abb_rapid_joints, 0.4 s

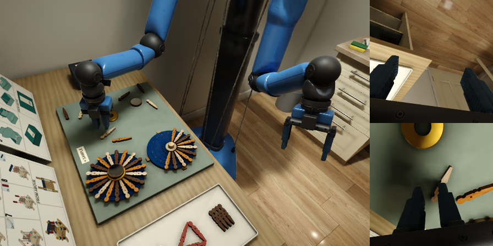R joints -7 23 80 0 -103 -30, 571 -156 63, 0 1 -100, -60 80 0, 23. L joints 45 -4 140 0 -112 -45, 325 461 201, 29 29 -91, -4 96 29, 94. Torso joints 723. Base. Camera 873 402 693, -59 -38 -72, -61 79 8
T_ROB_R: MoveAbsJ [-6.8,23.1,80.5,0.4,-103.4,-30.3], vmax, fine, tool0;
T_ROB_R: g_MoveTo 23.2;
T_ROB_L: MoveAbsJ [45.0,-4.5,140.4,0.0,-112.0,-45.1], vmax, fine, tool0;
T_ROB_L: g_MoveTo 94.0;
Set_torso [723.1];
Set_base [0.0,0.0,0.0];

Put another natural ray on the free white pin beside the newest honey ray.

T_ROB_R: MoveAbsJ [3.8,24.2,78.1,0.2,-102.4,-43.8], vmax, fine, tool0;
Set_base [-0.1,-0.1,0.0];
